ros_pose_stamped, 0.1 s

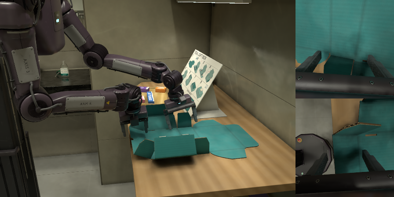R 377 77 31, 7 34 -94, 100 3 9, 82. L 593 118 34, 22 0 -97, -97 -2 -22, 110. Base. Camera 318 -960 556, 10 93 -34, 99 -12 -3
right_pose: {position: {x: 0.3773, y: 0.0775, z: 0.0305}, orientation: {x: -0.682, y: -0.710, z: -0.150, w: 0.091}}
right_gripper: {position: 0.0822}
left_pose: {position: {x: 0.5930, y: 0.1180, z: 0.0340}, orientation: {x: -0.710, y: 0.695, z: -0.081, w: 0.079}}
left_gripper: {position: 0.1100}
base: {forward: 0.0000, left: 0.0000, turn_left: 0.000}

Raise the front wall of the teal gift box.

right_pose: {position: {x: 0.3778, y: 0.0846, z: 0.0211}, orientation: {x: -0.682, y: -0.710, z: -0.147, w: 0.098}}
left_pose: {position: {x: 0.5918, y: 0.1194, z: 0.0222}, orientation: {x: -0.711, y: 0.694, z: -0.082, w: 0.078}}
